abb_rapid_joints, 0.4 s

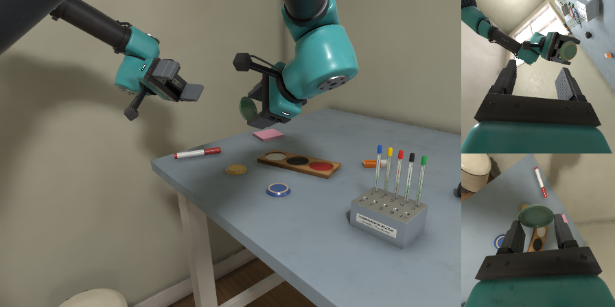R joints -8 50 72 46 55 18, 733 -27 186, 10 84 -53, 56 39 73, 54. L joints 4 44 82 72 81 -81, 657 107 247, 1 -100 1, 71 0 -70, 71. Camera 223 -444 359, 66 65 -37, 68 -73 -8
T_ROB_R: MoveAbsJ [-8.2,50.1,71.7,45.8,55.1,18.3], vmax, fine, tool0;
T_ROB_R: g_MoveTo 53.9;
T_ROB_L: MoveAbsJ [4.1,44.3,82.2,72.1,81.1,-81.4], vmax, fine, tool0;
T_ROB_L: g_MoveTo 70.9;

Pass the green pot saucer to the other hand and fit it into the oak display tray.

T_ROB_R: MoveAbsJ [-11.3,55.4,63.2,26.3,54.5,23.5], vmax, fine, tool0;
T_ROB_R: g_MoveTo 49.0;
T_ROB_L: MoveAbsJ [4.6,43.3,82.9,71.7,81.7,-81.2], vmax, fine, tool0;
